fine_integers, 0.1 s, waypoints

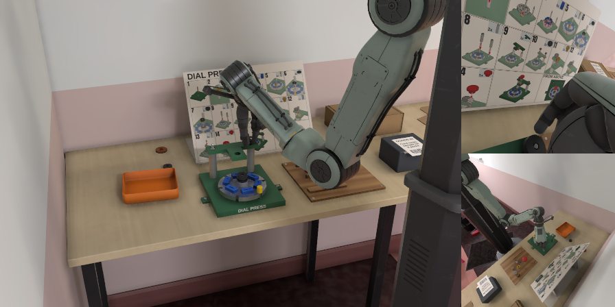R 610 9 914, 0 0 -100, 49 -87 0, 23, tips 19 27 149, 20 85 150, 8 53 89, -13 48 80. Base. Camera -532 768 1588, 76 -45 -47, -52 -85 -1
60959,878,91379,-30377,-7907,9,2282,1891,2709,14853,2000,8544,14998,830,5258,8922,-1339,4816,7956,0,0,0

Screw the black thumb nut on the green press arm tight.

60880,885,91499,-29447,-10873,-22,2334,1839,2707,14900,2002,8618,14962,828,5274,8952,-1341,4816,7974,-9,0,-2
